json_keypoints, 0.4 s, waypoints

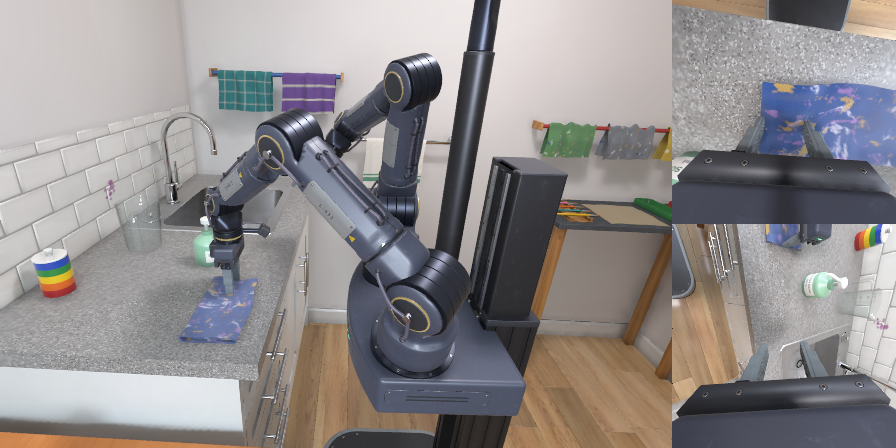R 311 -331 1114, 58 1 -82, 82 1 58, 45. L 472 -101 930, 0 0 -100, -1 100 0, 54. Base. Camera 220 729 1451, -1 -92 -39, -100 0 3
{"right": {"points": [242.2, -331.8, 1212.0, 284.8, -331.4, 1095.2, 338.0, -330.5, 1132.8]}, "left": {"points": [472.1, -101.0, 1049.5, 471.3, -63.5, 929.7, 471.8, -137.7, 929.4]}, "base": [0.0, 0.0, 0.000]}

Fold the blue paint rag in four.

{"right": {"points": [242.2, -331.6, 1212.1, 284.8, -331.2, 1095.3, 338.0, -330.3, 1132.8]}, "left": {"points": [471.7, -100.9, 1048.0, 470.9, -66.0, 928.1, 471.5, -135.1, 927.8]}}
